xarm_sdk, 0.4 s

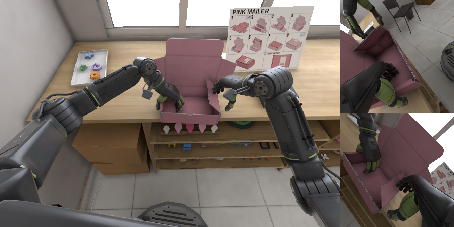R 526 -126 915, 9 4 -99, 87 48 10, 69, tips 15 5 124, 20 91 125, 4 87 125, -12 87 122, -28 90 109. L 529 80 822, -1 12 -99, -14 98 12, 69, tips 15 -2 124, 21 -87 125, 4 -87 125, -12 -82 122, -27 -84 109. Base. Head 8 53. Camera 92 10 1370, 60 8 -80, 14 -99 0
right.set_servo_cartesian([526.3, -125.8, 915.4, 174.3, 0.5, 119.1])
right.set_gripper_position(611)
right.move_thumb(15.3, 4.8, 124.3)
right.move_index(20.1, 90.6, 125.1)
right.move_middle(4.4, 87.0, 125.3)
right.move_ring(-12.5, 86.9, 121.6)
right.move_little(-27.6, 89.6, 109.1)
left.set_servo_cartesian([529.1, 80.2, 821.7, 173.2, 0.4, -172.2])
left.set_gripper_position(613)
left.move_thumb(14.7, -2.3, 124.4)
left.move_index(21.2, -86.6, 125.1)
left.move_middle(4.3, -86.5, 124.9)
left.move_ring(-12.4, -81.9, 121.6)
left.move_little(-27.4, -83.6, 109.3)
base.move(0.0, 0.0, 0.0)
head.move(8.1, 52.9)

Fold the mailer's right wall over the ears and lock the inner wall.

right.set_servo_cartesian([532.0, -134.7, 909.3, 175.4, 0.1, 143.2])
right.set_gripper_position(596)
right.move_thumb(15.3, 6.8, 124.3)
right.move_index(22.5, 90.4, 125.3)
right.move_middle(4.4, 87.3, 125.3)
right.move_ring(-12.5, 87.2, 121.6)
right.move_little(-27.5, 89.7, 109.3)
left.set_servo_cartesian([526.8, 83.2, 807.1, 171.0, 0.1, -172.3])
left.set_gripper_position(590)
left.move_thumb(14.8, -4.9, 124.9)
left.move_index(21.0, -87.4, 125.6)
left.move_middle(4.2, -86.8, 125.1)
left.move_ring(-12.5, -82.4, 121.8)
left.move_little(-27.5, -83.4, 109.5)
head.move(8.2, 52.8)
